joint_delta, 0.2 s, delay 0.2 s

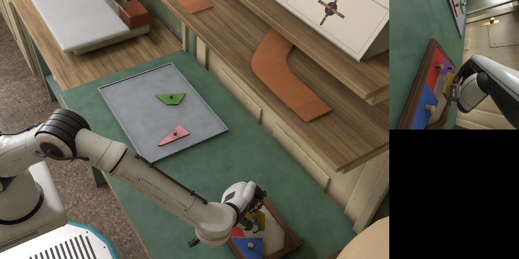R joints 48 44 78 -97 -69 35, 688 -412 856, 60 -26 -76, 40 92 1, 2, tips 24 48 154, 26 80 157, 9 62 101, -14 57 90, -31 56 82. Torso joints 435. Camera 197 -930 1980, 32 60 -73, 88 -47 0

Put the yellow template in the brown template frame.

R503522488505507481499t500502499i500499499m500500500r500500500l500500500
